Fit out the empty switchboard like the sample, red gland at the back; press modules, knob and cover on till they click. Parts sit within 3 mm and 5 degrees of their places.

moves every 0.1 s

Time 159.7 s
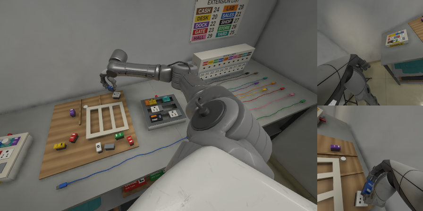C546 R422635420500600500409500542040t514521634i526578635m507578635r489546560e526583374 L343584172500600500580500440104t509510633i525388635m506387635r489387631e430493118 E448546

R528496495500481501500t500511498
R529497494500480500500t500511498
R529496495499480500500t500511498
R530497494499480500500t500511498
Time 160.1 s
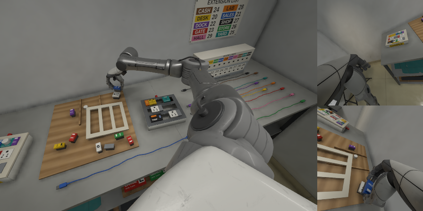C546 R432634418500600501402499518040t514521634i526578635m507578635r489546560e536579375 L343584172500600500580500440104t509510633i525388635m506387635r489387631e430493118 E448546

R530497494499481500500t500511498
R531497494499481499500t500511498m499494498
R532497494499480499500t500511498
R533498493499480499500t500511498
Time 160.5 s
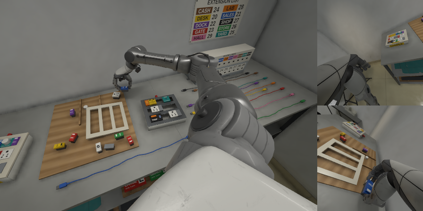C546 R445632415500600501401500487040t514521634i526578635m507578635r489546560e544575375 L342584172500600500580500440104t509510633i525388635m506387635r489387631e430493118 E448546

R533499494499480500500t500511498e512492499
R532499493499480500500t500511498
R532499494499480499500t500511498
R532499493499480499500t500511498
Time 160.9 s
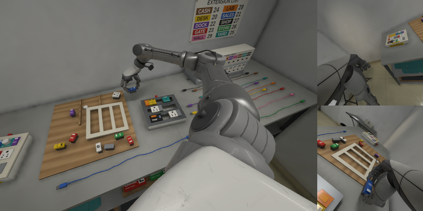C546 R458632413499600501408499460040t514521634i526578635m506578635r489546560e549573374 L342585172500600500580500440104t509510633i525388635m506387635r489387631e430493118 E448546

R532499494499481499500t500511498
R532500494499481499500t500512498
R531500494500480499500t500512498
R530501493500480499500t500511498
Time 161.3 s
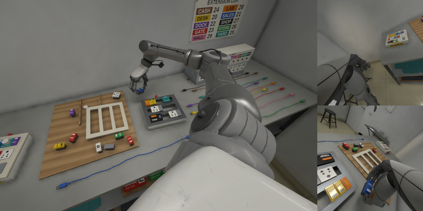C546 R470632411499600501423500436040t514521634i526578635m506578635r489546560e553571373 L342585172500600500580500440104t509510633i525388635m506387635r489387631e430493118 E448546

R529500493499480499500t500511498
R529501494499480499500t500511498
R528501495499480499500t500512498
R526501495500481499500t500512498
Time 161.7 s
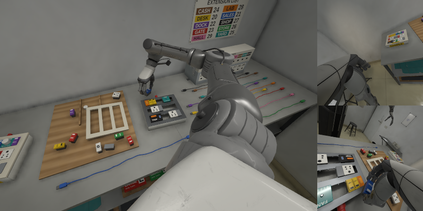C546 R481633409499600500444500417040t514521634i526578635m506578635r489546560e555571373 L342585172500600500580500440104t509510633i525388635m506387635r489387631e430493118 E448546

R525501494500481499500t500511498
R523502494500480499500t500511498
R522502495499480499500t500511498
R520502496499480499500t500511498
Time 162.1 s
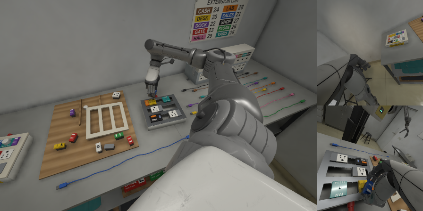C546 R491634407499600500469500405040t514521634i526578635m506578635r489546560e556570373 L342584172500600500580500440104t509510633i525388635m506387635r489387631e430493118 E448546

R518502496500481499500t500511498e496499502
R515502496500480499500t500511498e496499501
R514501496500480499500t499511498e495498502
R511502497500480499500t499512498e493494503
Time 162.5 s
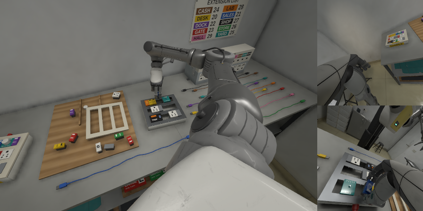C546 R497635405499600500496500400040t514521634i526578635m506578635r489546560e555570373 L342584172500600500580500440104t509510633i525388635m506387635r489387631e430493118 E448546

R510502498500481499500t499512498e492492504
R506502498500483500500t499511498e492491504
R504502498500485500500t499511498e493494503
R503501499501489500500t499511498e495497502
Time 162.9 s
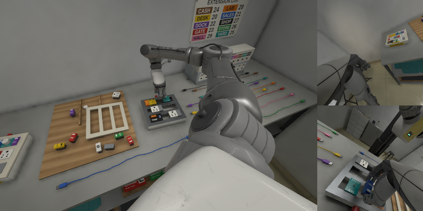C546 R500636405499600500521500402040t514521634i526578635m506578635r489546560e553566374 L342584172500600500580500440104t509510633i525388635m506387635r489387631e430493118 E448546

R502500499501493499500t499512498
R501500499500496499500t499512498
Rt499511498
R500499499t499511498
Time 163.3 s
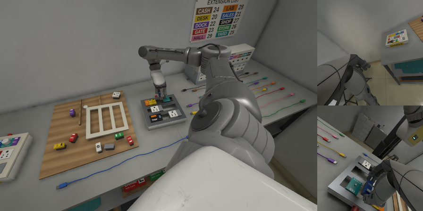C546 R500636405500600500528500404040t514521634i526578635m506578635r489546560e552566374 L342584172500600500580500440104t509510633i525388635m506387635r489387631e430493118 E448546

Rt499511498
Rt499512498
Rt499512498
Rt499511498
R500499498t499511498
Rt499511498
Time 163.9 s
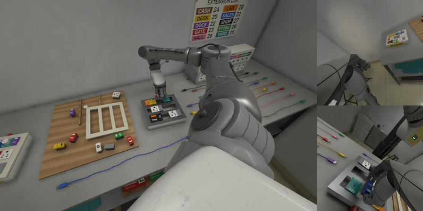C546 R500636405500600500528500404040t514521634i526578635m506578635r489546560e552566374 L342584172500600500580500440104t509510633i525388635m506387635r489387631e430493118 E448546

Rt499512498
Rt499512498
Rt499511498
R501502499502500501500t500519496i499491498m500491497r500500501
R503509499506500503500t501528493i498487497m500486496
R504513498508500503500t501529492
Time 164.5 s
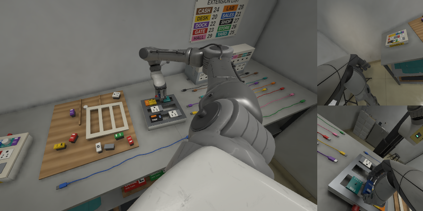C546 R500638405499600503528503404039t514522634i526578635m507578635r489546561e554566374 L342584172500600500580500440104t509510633i525388635m506387635r489387631e430493118 E448546

R504512498507500502500t501529492i499486497r500500499
R502509498505500501500t501528492i499486497m499486495
R500506498t500527493
R500504498t500526493i498487497
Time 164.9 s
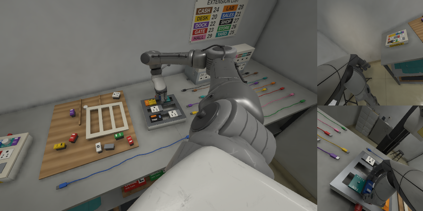C546 R501643405497599511528511405039t514522634i526577635m507577635r489546560e557566373 L342584172500600500580500440104t509510633i525388635m506387635r489387631e430493118 E448546

R501503498t500524494i498488498m500488496
R501504499498500500500t500522495i499490498
R501505501495500499500t499521495m500489497
R500506503493500498500t499519496i499491498m499490497
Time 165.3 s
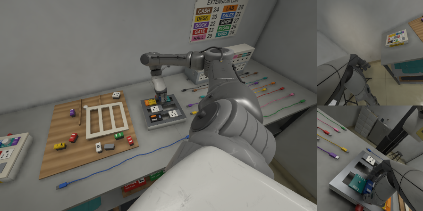C546 R501645405498600506528506404039t514522634i526578635m507578635r489546560e555568373 L342584172500600500580500440104t509510633i525388635m506387635r489387631e429493118 E448546

R499507502493500498500t499518496
R499507501t499519496
R500505501498500499500t499522495i499490498m500489497
Rt500523495i499489498
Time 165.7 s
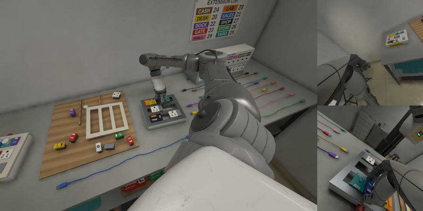C546 R500646405500600500528500404039t514522634i526578635m507578635r489546560e551571374 L342585172500600500580500440104t509510633i525388635m506387635r489387631e430493118 E448546

R501501500500500500500t500525494i499488498m500487496
Rt500525494
Rt500513498i499494499m500493498
R501499501t500499500i500500499m499500500
R501498501i500501500m500501500
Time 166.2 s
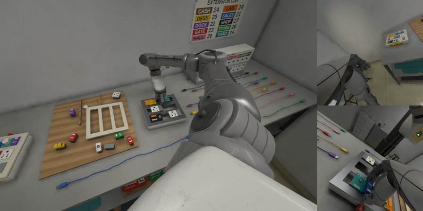C546 R500646405500600500528500404042t514521634i526579635m507579636r489546560e551571374 L342584172500600500580500440104t509510633i525388635m506387635r489387631e430493118 E448546

R501497501
R501490501t500499500i500501500m500500499
R501480500500500500500m500500499
R503477494499500500500t499495500i500504500m500504500r500500501
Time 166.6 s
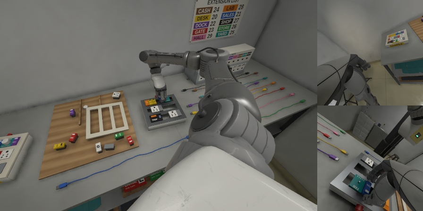C546 R501641406500600500528500404044t514520634i526580635m507580635r489546560e551569374 L342584172500600500580500440104t509510633i525388635m506387635r489387631e430493118 E448546

R506485482497500499500t499492500i500508500m500509500r500498505
R510495475496500499500t498490500i500510500m500511500r500499506
R511500473t498490500i500511500m500511500r500499506
R509502479498500500500t499492500i500509500m500508500r500499506e512492497
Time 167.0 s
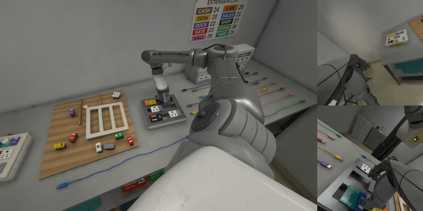C546 R504639396501600497528497404069t512508634i526593635m507593635r489544567e558565373 L342584172500600500580500440104t509510633i525388635m506387635r489387631e430493118 E448546

R505505487
R502507494r500499503
R501509497
R501510499
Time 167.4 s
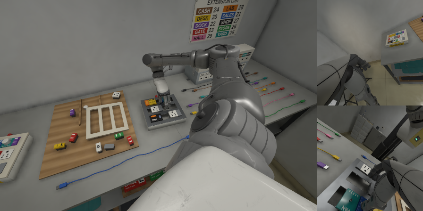C546 R505642394501600496528496404075t511505634i526597635m507596635r489543571e559565372 L342585172500600500580500440104t509510633i525388635m506387635r489387631e430493118 E448546

R501511499
R501514499t500501500
R500517499
R500516500
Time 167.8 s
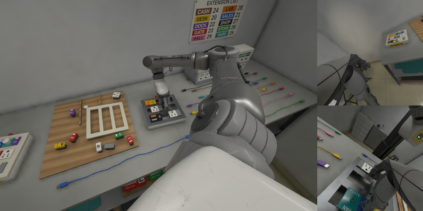C546 R505644395500600499528499404075t511505633i526597635m507596635r489543571e559566373 L342585172500600500580500440104t509510633i525388635m506387635r489387631e429493119 E448546

R501515500t500501501
hold
hold
R501504500i500499500
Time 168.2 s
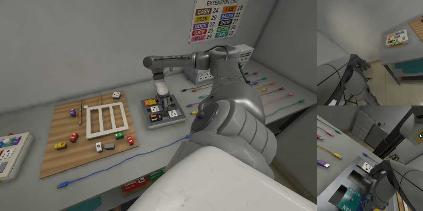C546 R505644396499600501528501404075t511505633i526597635m507596635r489543571e560566373 L342585173500600500580500440104t509510633i525388635m506387635r489387631e429493120 E448546

R499495499t500501501
R491485493495498498500
R482477484497498499500
R472478474499497500500
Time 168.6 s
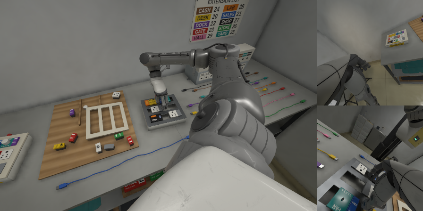C546 R500638390501600497530497405073t511506634i526596635m507596635r489543571e559564372 L342584172500600500580500440104t509510633i525388635m506387635r489387631e430493117 E448546

R465485467500498500500
R460492465500498500500t500499499
R459495467500498500500e475510506
R458497467500498501500
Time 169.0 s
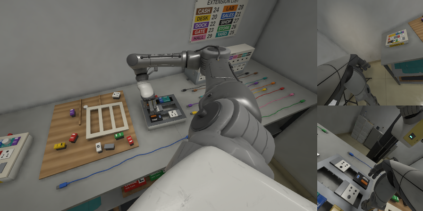C546 R486635378501600497533497405074t511506634i526596635m507596635r489543571e552567375 L342584172500600500580500440104t509510633i525388635m506387635r489387631e429493118 E448546

R459497466
R460497465500499501500
R460498465
R459500465500498501500
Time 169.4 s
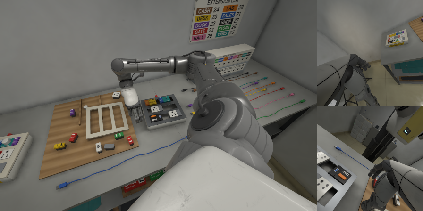C546 R467634362501600498534498406074t511505633i526596635m507596635r489543571e540573376 L342584172500600500580500440104t509510633i525388635m506387635r489387631e430493118 E448546

R459501466
R459501466500499501500
R460501466501499501500
R460502466501498501500e457512495
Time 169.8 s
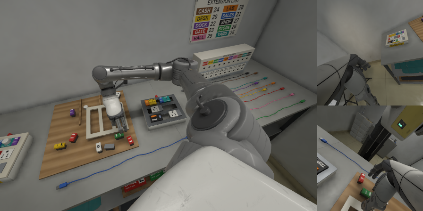C546 R450635349501600499537499407074t511505633i526596635m507596635r489543571e524580375 L342584172500600500580500440104t509510633i525388635m506387635r489387631e430493118 E448546

R460503466
R460504466500498501500
R461506467
R465508470500498501500
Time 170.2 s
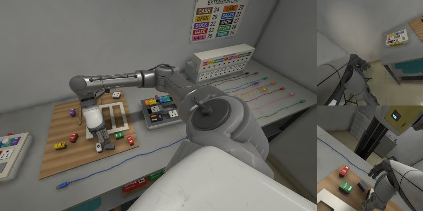C546 R433637335500600499539499408074t511505633i526596635m507596635r489543571e507585371 L343585172500600500580500440104t509510633i525388635m506387635r489387631e430493118 E448546

R470509475501498501500
R480510482501498501500
R489510490
R497506496500499501500
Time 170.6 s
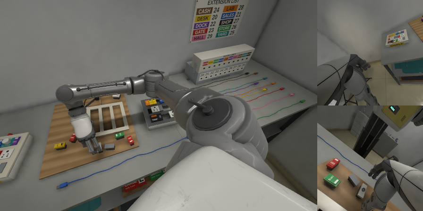C546 R425642328500600500541500409074t511505633i526596635m507596635r489543571e496589367 L343585172500600500580500440104t509510633i525388635m506387635r489387631e431493118 E448546

R501502500
hold
hold
hold
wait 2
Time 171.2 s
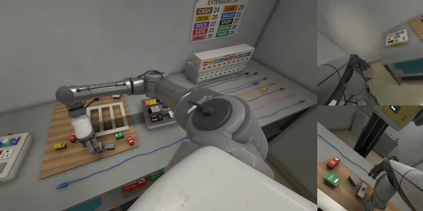C546 R425642328500600500542501409074t511505633i526596635m507596635r489543571e496589366 L343585172500600500580500440104t509510633i525388635m506387635r489387631e430493118 E448546

R502500501
hold
hold
hold
R502508500t501505500i500496500m500496500
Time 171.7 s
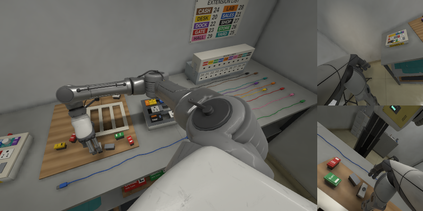C546 R425642329500600500542501409074t511505633i526596635m507596635r489543571e496589366 L343585172500600500580500440104t509510633i525388635m506387635r489387631e430493118 E448546

R502517499500501500500t501509500i500493500m500493500
R502522498t502511501i500490500m500490500
R501519499t502511501i500490500m500490500
R502514500t502510500i500489500m500489500
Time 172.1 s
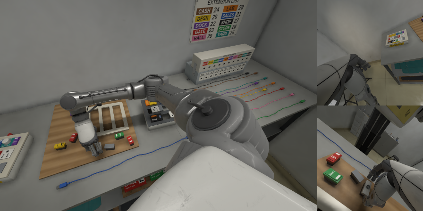C546 R425650328500600500541500409052t513517634i526585635m507586635r489543571e496593365 L343585172500600500580500440104t509510633i525388635m506387635r489387631e430493118 E448546

R502508500t501508500i500495500m500495500
Rt500502500i500495500m500495500
R501501500i499499500m500499500
Rt500504499i499497499m500498499r500501499
Rt501510498i499496499m500496499r500500497
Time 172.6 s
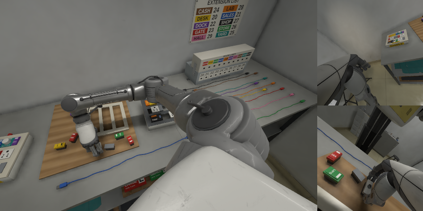C546 R425652328500600500541500409042t514521634i525579635m507580635r489543571e496594364 L343585172500600500580500440104t509510633i525388635m506387635r489387631e430493118 E448546

Rt500510498i500495499r500500497
Rt500511498i500494499m500495499r500500497
Rt500510498m500494499r500500497
Rt500510498r500500497
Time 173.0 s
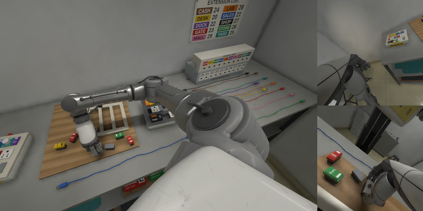C546 R425652328500600500541500409041t514522634i526579635m507579635r489544567e496594364 L343585172500600500580500440104t509510633i525388635m506387635r489387631e430493118 E448546

R502498500t500510498r500500497
R502490500t500511498r500501497
R502479501t500511499r500501497
R505468503t500511499m499495499
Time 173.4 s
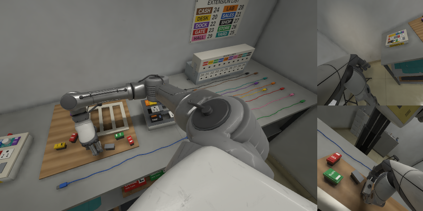C546 R426648328500600501541501409041t514522634i526579635m507579635r489544563e497592365 L343585172500600500580500440104t509510633i525388635m506387635r489387631e430493118 E448546

R511463505500501500500t500511499r500501498e508479512
R525469513500502500500t500511498
R539478521500503500500t500511498r500501499
R547486526499503500500t500511498r500501499
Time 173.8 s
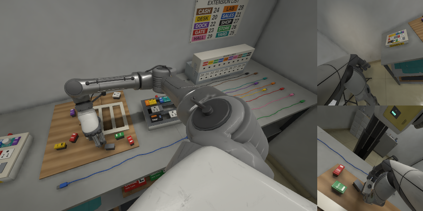C546 R435636333499600501539501408041t514522634i526579635m507579635r489545561e506585371 L343585172500600500580500440104t509510633i525388635m506387635r489387631e431493118 E448546

R549491527t500511498
R549494527499502499500t500511498
R548495527500502499500t500511498
R548496527500502499500t500511498
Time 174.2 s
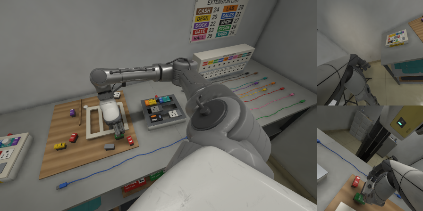C546 R451633343499600500536501407040t514522634i526579635m507579635r489546560e527579375 L343585172500600500580500440104t509510633i525388635m506387635r489387631e430493118 E447546

R548497527t500511498
R548498526500502499500t500511498
R549499526t500511498e543476498
R548500526500502500500t500511498
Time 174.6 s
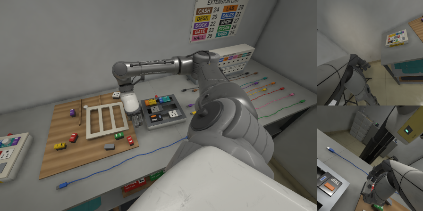C546 R473632355499600500533501406040t514522634i526579635m507579635r489546560e546571375 L342585172500600500580500440104t509510633i525388635m506387635r489387631e430493118 E448546

R548501526t500511498
R548502527500502499500t500511498
R547503526500502499500t500511498
R543504523500502499500t500511498
